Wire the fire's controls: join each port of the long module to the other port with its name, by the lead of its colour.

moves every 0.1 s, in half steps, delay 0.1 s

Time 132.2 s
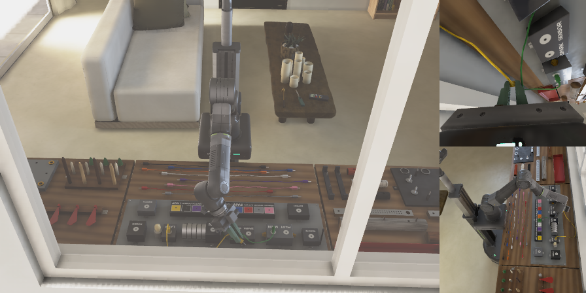C539 R520825519551580469551501586011e504712599

R440438570520500533500
R431448574520500533500
R425456577520500533500
R419466576520500533500
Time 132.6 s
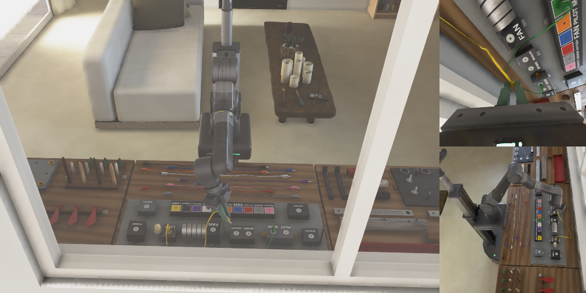C539 R507812534531593481551500586011e506697613

R415476575521500535500
R411484576521502535500
R409492576521502535500
R409502576520500533500
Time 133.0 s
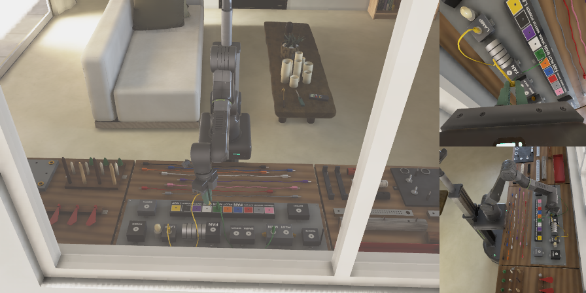C539 R488807550506600496552501586011e505691621

R410510574520500533500
R412522572521500535500
R415536569521500535500
R424554563520500533500
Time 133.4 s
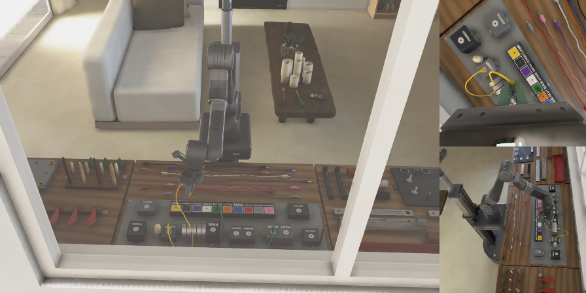C539 R469811566482598510551501586011e502690623

R437570555520502531500
R455584539517500525500
R470588526512500520500
R483568517
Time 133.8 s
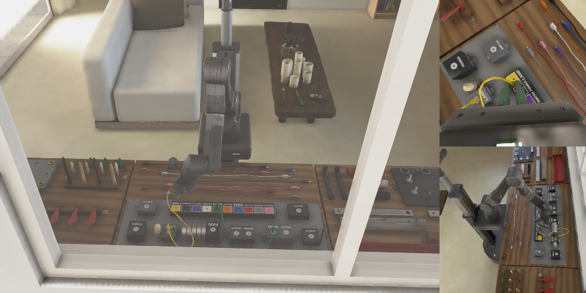C539 R456827575463590523552499586011e499698613

R494544509501500504500
R497520505
R500506502
hold
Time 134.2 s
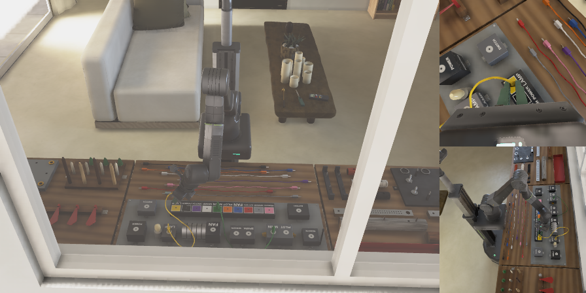C539 R455836577460588525552500585011e498705605

hold
R500512500
R498524500
R498526500
R500522502
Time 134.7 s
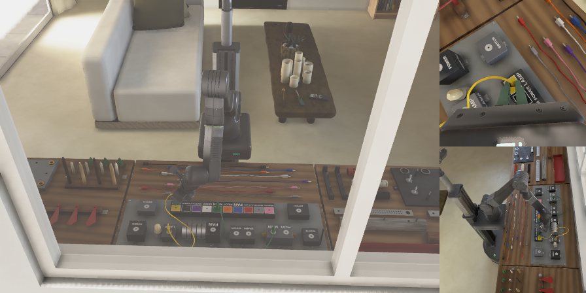C539 R454838577460588525552500585011e497707603

R501518504
R500520502
R500514500
hold
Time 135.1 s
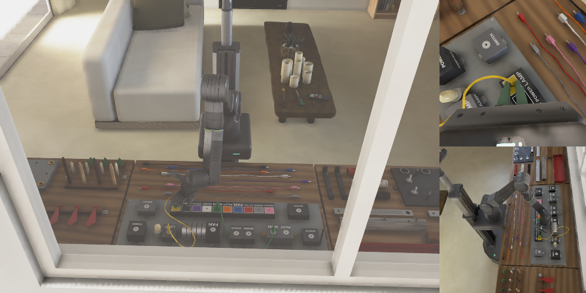C539 R455842577459588525552500585011e497710601

hold
R498514502
R496520503
R496526503497500496500
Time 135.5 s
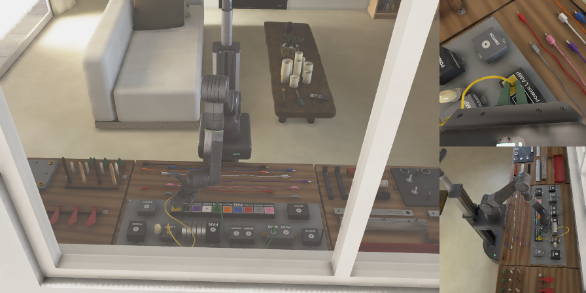C539 R455842577459588525552500585011e497710601

R495532505
R493534505497500496500
R493540505
R493542505497500494500
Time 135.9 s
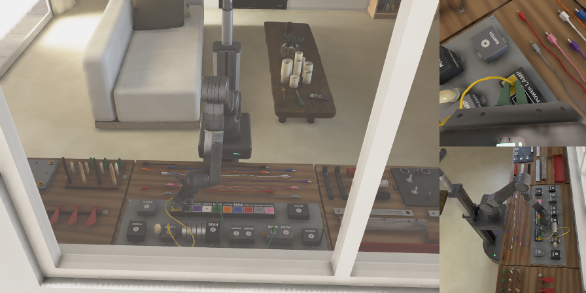C539 R455843577459588524552500585011e497711600

R498502498500500500500
R497502496
hold
hold
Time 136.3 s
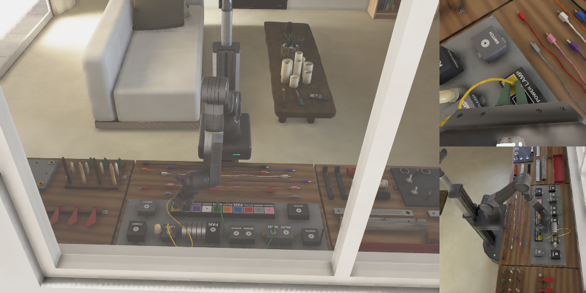C539 R455844577459587526552499585011e497712600

R496502499
hold
R496500499496498499500
R496498499
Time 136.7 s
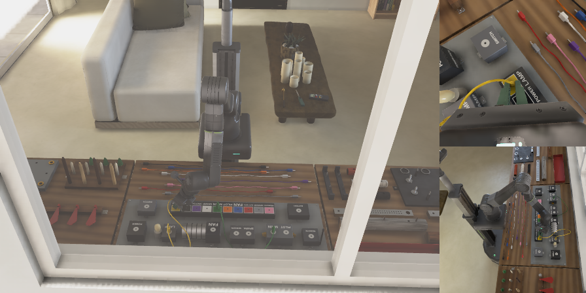C539 R455844577459588525552500585011e497711600

hold
hold
R496498499498500500510
R496498499498500500508
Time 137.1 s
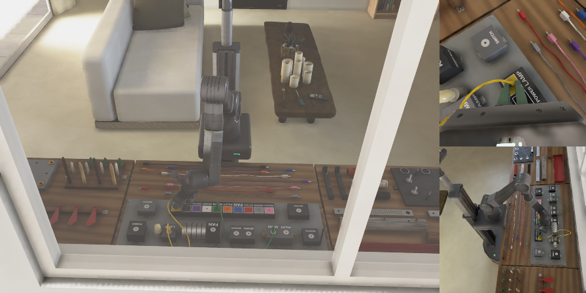C539 R455844577460588524552500586011e497711600

hold
hold
hold
hold
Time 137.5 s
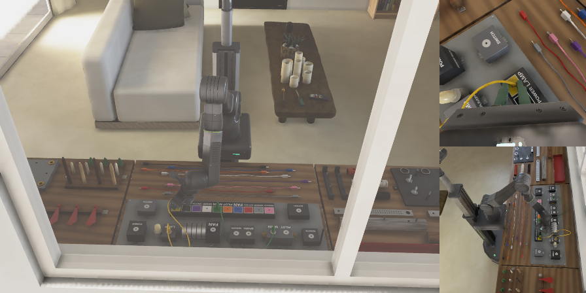C539 R454844576460588524552500586019e496711600

R502498502
hold
hold
hold
hold
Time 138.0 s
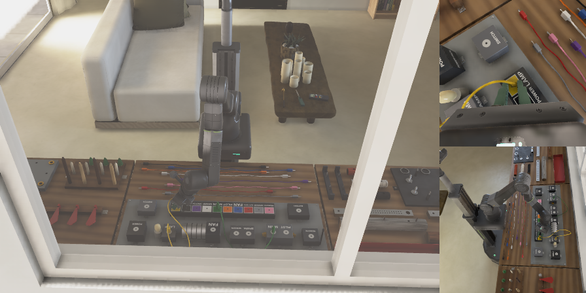C539 R454843576460588524552501586019e496711601

R506486499
R511472496
R517450493
R521432492497500496500
R519422492494500491500
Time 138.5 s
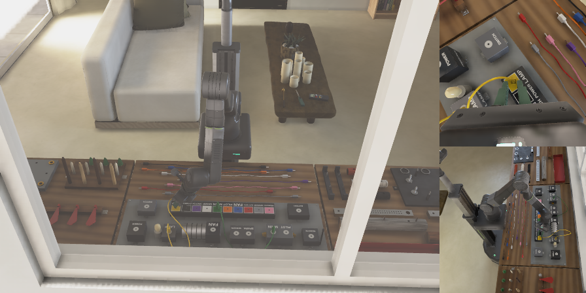C539 R456838575460588524552501586019e499707604

R515420495491500485500
R509424496488500478500
R504430501485500474500
R502434510483500473500
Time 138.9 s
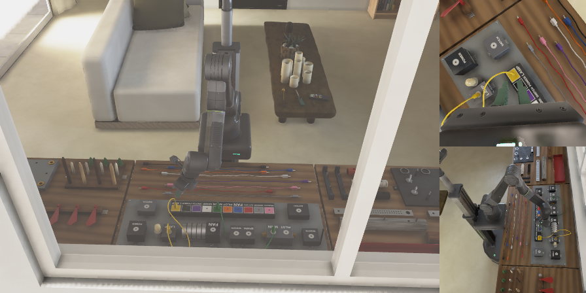C539 R460820574470594517552501586019e499694617

R501438518483500473500
R501448528485500472500
R502460534485500474500
R502474532488500482500
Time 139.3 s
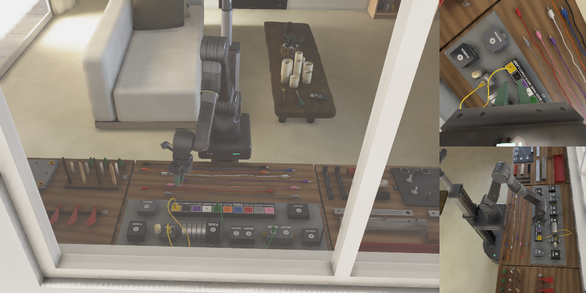C539 R460807577490599505552501586019e496684633

R501486526494500489500
hold
R501498504
R502500502500500500500
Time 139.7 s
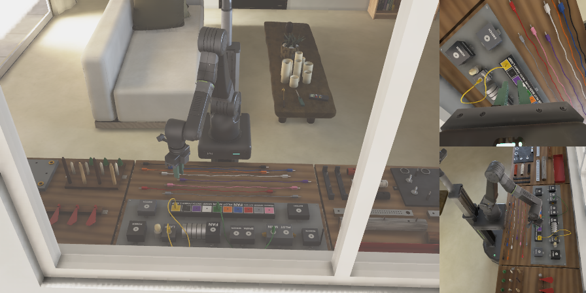C539 R460804582500600499552501586019e495681640

hold
B499500500
B492500500
B480500500
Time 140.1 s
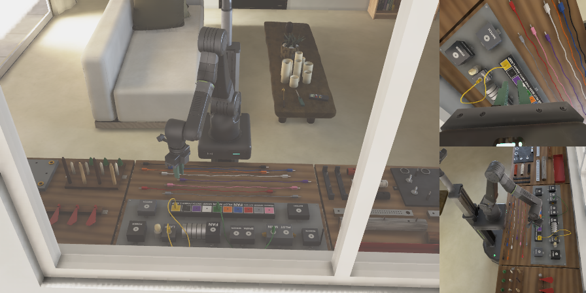C539 R460804582500600499552501586019e495681640

B466500500
B454500500
B445500500
B441501499
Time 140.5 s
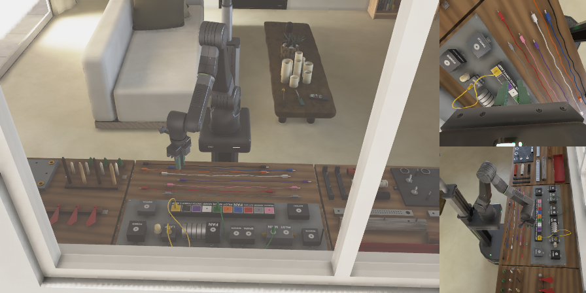C539 R460804599500600499552501586019e495681654

B442501499
B446500500
B452500500
B462500500
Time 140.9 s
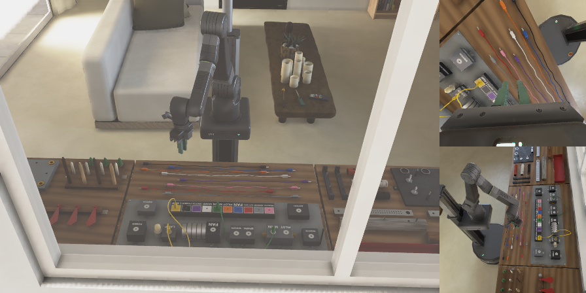C539 R461804624500600499552501586019e496681679

B476500500
B490500500
hold
hold
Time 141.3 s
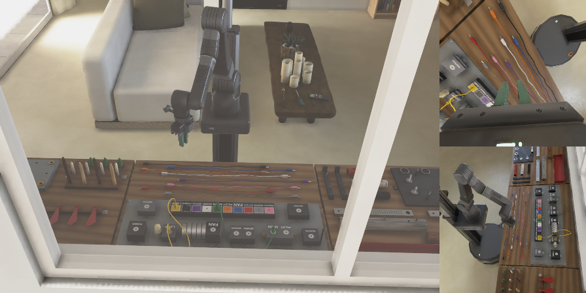C539 R461804633500600499552501586019e496681691

hold
hold
R518500499497498496500
R537502491497496493500
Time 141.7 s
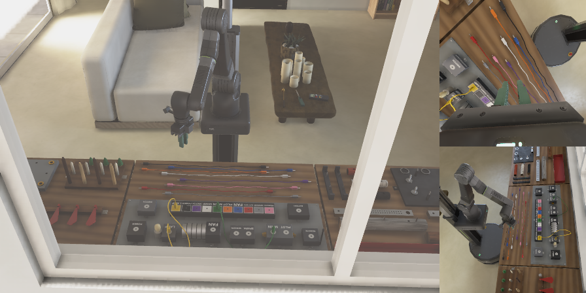C539 R461804632500600499552501586019e496681690

R566504483493492487500
R589508477490490481500
R603510474490488480500
R609512473490486478500
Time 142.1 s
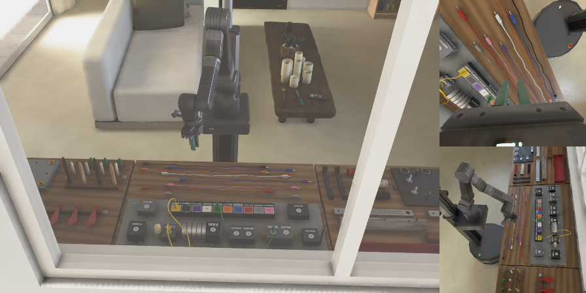C539 R477805628511599494546500589019e499681690

R609512471489486476500
R609514471489488476500
R609514473489488476500
R609516473489486476500
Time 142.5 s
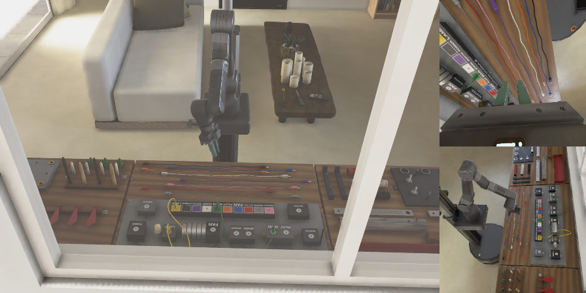C539 R501809622529595488537500593019e504682687

R607518472491486475500
R606518470493488475500
R605520472493488475500
R605524472491488475500
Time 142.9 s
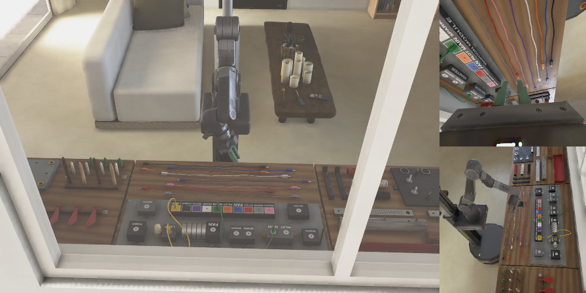C539 R524813615546588487528500596019e509686679

R603528474493488475500
R601530475493486475500
R599534473495486472500
R597540473495488474500
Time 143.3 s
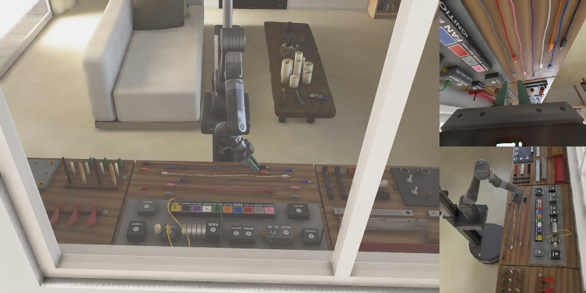C539 R547820610563577488518500598019e515693668

R591548477495488474500
R584554480495488474500
R568564483498490478500
R552570486498492480500
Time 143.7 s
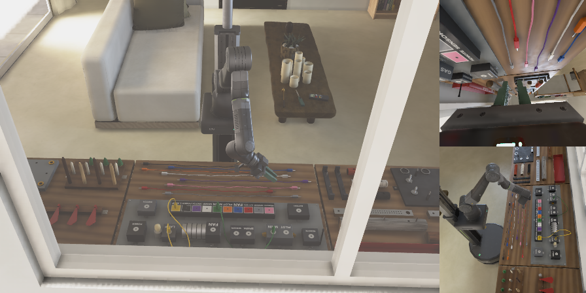C539 R566831604576564493509500600019e521707654

R533558492497494486500
R516540497499496492500
R504518501
hold
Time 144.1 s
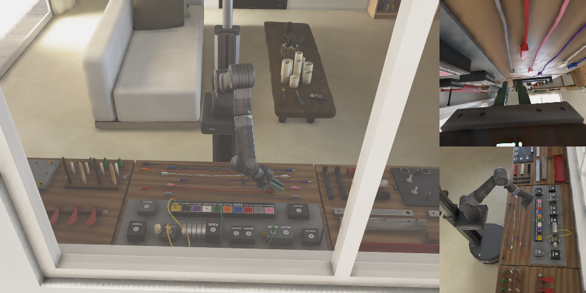C539 R573842603582557496505500600019e524721644

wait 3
R498500500
hold
hold
R498498500
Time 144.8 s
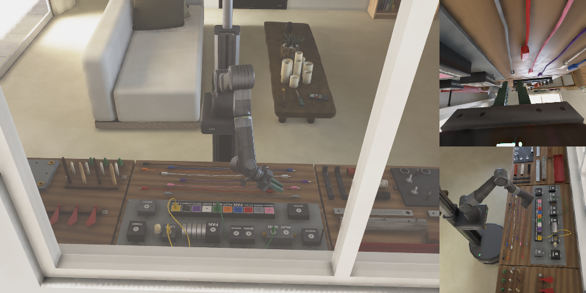C539 R572842602582557496505500600019e523722643

hold
hold
R516504501500498500500
R535510502
R551516500500496500500
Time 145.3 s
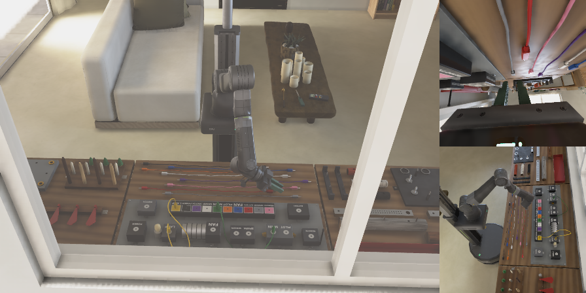C539 R573843602582557496505500600019e524723643

R559518499500494500500
R561520499
R555520500498496500500
R535524502
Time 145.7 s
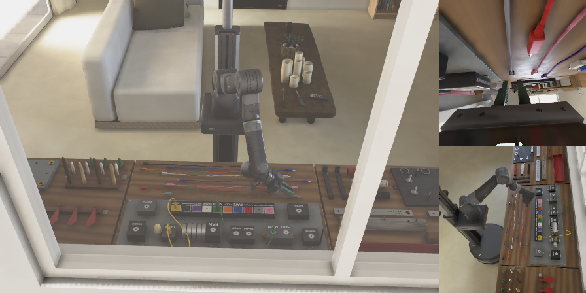C539 R586847602582558499502500600019e533727642

R515526501
R500522502
R498512500
hold
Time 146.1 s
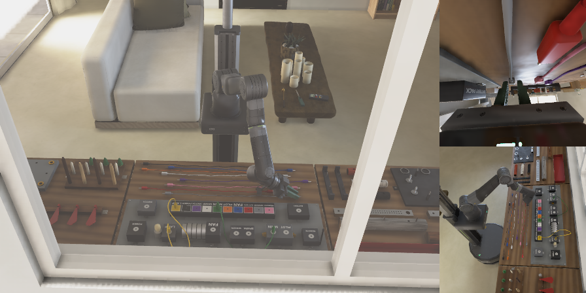C539 R591853602582558500500500600019e536732640

hold
R498502502500500500481
hold
hold
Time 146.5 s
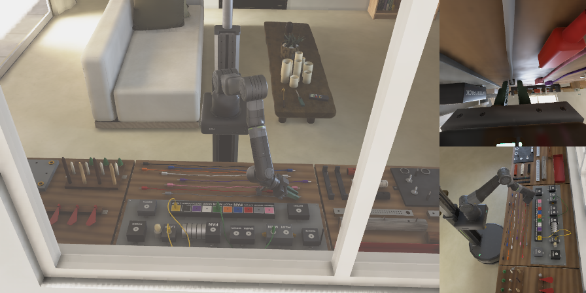C539 R591853602582557500500500600017e536733640

hold
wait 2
R500486500500498502500
R498468498499498506500
R496446501499494515500
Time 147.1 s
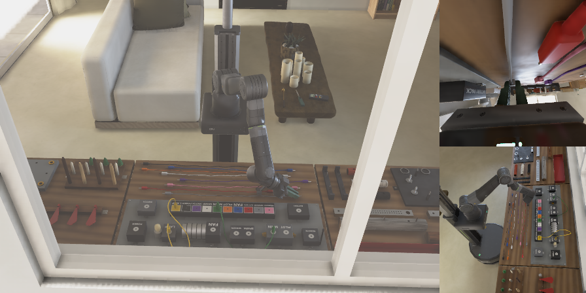C539 R591851601581558501499500600011e536732640

R494430501498488521500
R494424499499484527500
R489426496498484533500
R486428492496484533500
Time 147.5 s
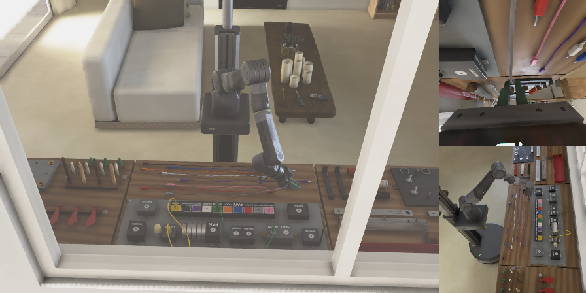C539 R590837601570571507490500600011e539719649

R482430489494484534500
R475434488494482534500
R471434485492482534500
R464440482492484532500
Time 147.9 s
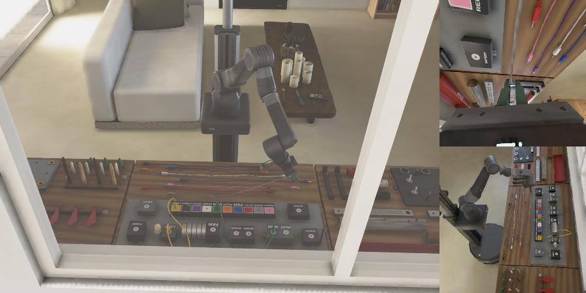C539 R585822598548587511477500597011e542708659

R457446480492482532500
R450454475490482532500
R446462472488482533500
R443472470488484531500
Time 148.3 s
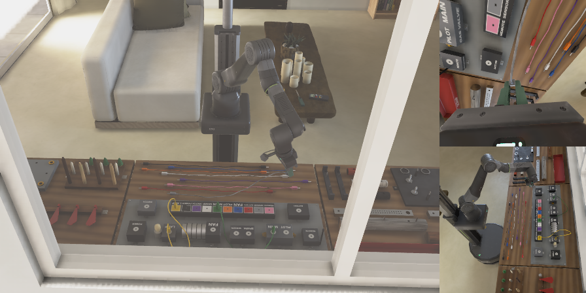C539 R576811593524597509464500593011e543704664

R441482468486484531500
R437490467486482531500
R437498467485482529500
R439512467483482530500
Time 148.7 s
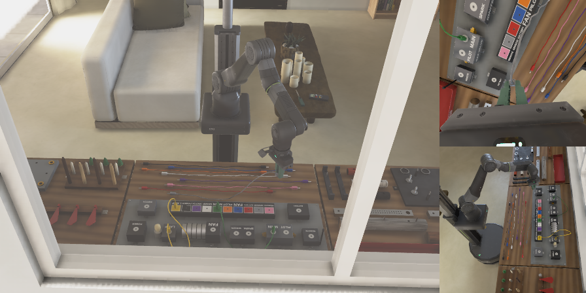C539 R563808585501600501453500588011e543704664

R441524468481482530500
R448536473481484528500
R455546478481484526500
R464558482479482526500
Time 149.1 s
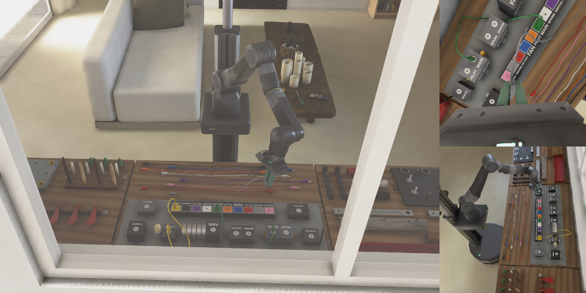C539 R551814578480597486442500581011e544706662

R471566487479482526500
R480574494482486522500
R487578496485490515500
R491564498491494508500
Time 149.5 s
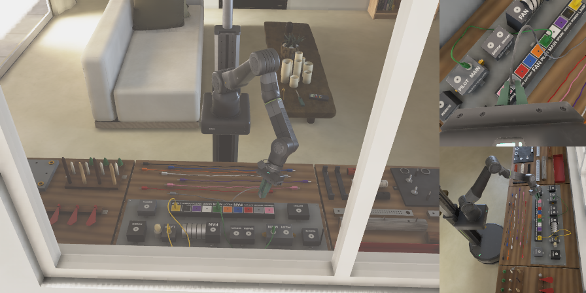C539 R545829575466589469433500574011e547712658

R496542501496496503500
R496520503
hold
hold
